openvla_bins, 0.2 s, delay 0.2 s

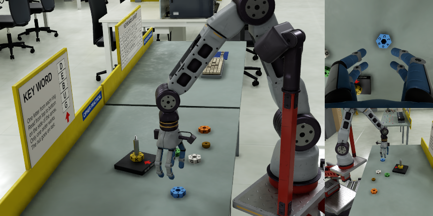R 29 200 1636, 5 92 38, -44 36 -82, 56, tips 19 -36 147, 18 36 147, -18 36 147, -18 -36 146. Base. Camera 883, -5 -93 -38

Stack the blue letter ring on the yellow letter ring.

130 131 126 129 130 129 115 128 128 128 128 128 128 128 128 128 128 128 128 128 128 128
